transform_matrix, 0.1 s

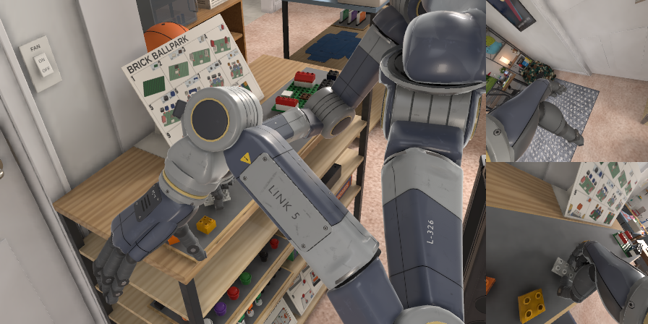R 496 -10 21, 1 -1 -100, 47 -88 1, 15, tips 17 25 107, 18 68 108, 6 44 66, -10 41 59, -22 41 53. L 402 411 295, 0 0 -100, -82 -57 0, 96, tips 15 12 123, 21 -106 124, 4 -106 125, -13 -107 122, -28 -104 102. Base. Camera 144 747 755, 27 -75 -60, -96 -28 -9
right matrix: 0.884 0.468 0.007 0.496 0.468 -0.884 -0.006 -0.010 0.003 0.009 -1.000 0.021; gripper: 0.015; thumb: 0.017 0.025 0.107; index: 0.018 0.068 0.108; middle: 0.006 0.044 0.066; ring: -0.010 0.041 0.059; little: -0.022 0.041 0.053
left matrix: 0.565 -0.825 0.002 0.402 -0.825 -0.565 -0.001 0.411 0.002 -0.001 -1.000 0.295; gripper: 0.096; thumb: 0.015 0.012 0.123; index: 0.021 -0.106 0.124; middle: 0.004 -0.106 0.125; ring: -0.013 -0.107 0.122; little: -0.028 -0.104 0.102
base: 0.000 0.000 0.000

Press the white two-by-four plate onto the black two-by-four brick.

right matrix: 0.863 0.506 0.006 0.491 0.506 -0.863 -0.007 -0.022 0.001 0.009 -1.000 0.056; gripper: 0.001; thumb: 0.017 0.028 0.105; index: 0.018 0.063 0.106; middle: 0.006 0.045 0.064; little: -0.021 0.041 0.053
left matrix: 0.565 -0.825 0.002 0.402 -0.825 -0.565 0.000 0.411 0.002 -0.002 -1.000 0.296
